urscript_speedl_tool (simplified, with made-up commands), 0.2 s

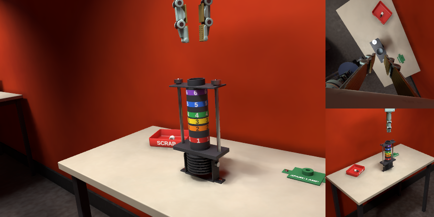R 83 -28 715, 0 100 1, 98 0 19, 36. Camera 378, -2 22 97, 100 9 0

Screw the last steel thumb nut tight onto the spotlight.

speedl(in_tool([-0.074, 0.053, 0.002, 0.01, -0.02, -0.55]), a=5)
rq_move(203)
